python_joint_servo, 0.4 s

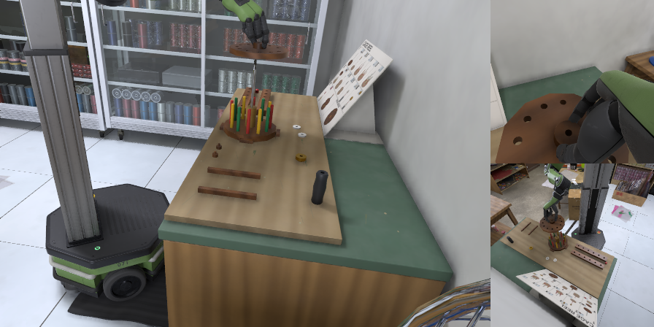R joints -12 41 122 -90 106, 420 -404 1026, 39 5 -92, 13 -99 1, 17, tips 16 25 124, 16 69 125, 6 45 63, -11 43 55. Torso joints 872. Base. Camera -56 -1258 1169, 42 77 -48, 89 -44 7
arm.servo_j([-0.206, 0.722, 2.130, -1.569, 1.856])
arm.gripper.move(0.017)
arm.move_thumb(0.016, 0.025, 0.124)
arm.move_index(0.016, 0.069, 0.125)
arm.move_middle(0.006, 0.045, 0.063)
arm.move_ring(-0.011, 0.043, 0.055)
torso.move(0.872)
base.move(0.000, 0.000, 0.000)

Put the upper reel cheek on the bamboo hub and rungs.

arm.servo_j([-0.232, 0.717, 2.140, -1.539, 1.854])
arm.gripper.move(0.002)
arm.move_thumb(0.017, 0.046, 0.118)
arm.move_index(0.018, 0.049, 0.119)
